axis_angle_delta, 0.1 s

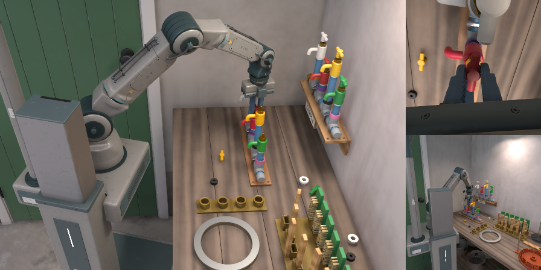R 410 -462 942, 0 -1 -100, 49 -87 1, 17. Base. Camera -893 -564 1898, 75 17 -64, 23 -97 1

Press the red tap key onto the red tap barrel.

position: 0.0 0.0 -1.2; rotation: 0.85 0.49 -0.19 0.1; gripper: 0.0
